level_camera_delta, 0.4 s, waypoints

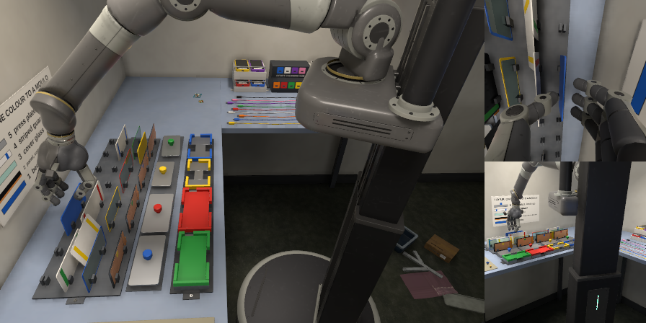R -459 614 662, -17 98 -1, -98 -17 -7, 24, tips 0 -25 176, 30 23 178, 0 23 178, -30 23 178. Base. Camera 712, 2 59 80, 100 -4 0

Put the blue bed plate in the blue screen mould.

R500513500500500500484t500510500i500491500m500493500r500493500 B500500500
